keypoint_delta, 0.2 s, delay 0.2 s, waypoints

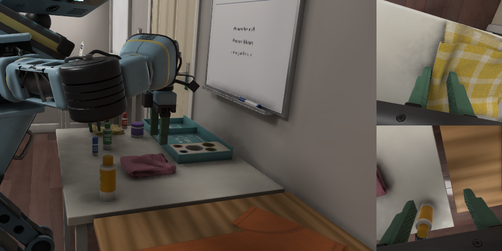R -60 268 861, 0 100 1, 38 1 -92, 70. L -389 454 1494, 12 99 5, 90 -13 41, 24. Base. Camera 1248, 2 26 96, 100 -7 0

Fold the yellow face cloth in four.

R500500501500501499501501499 L505501502493501498509500505 B500501500
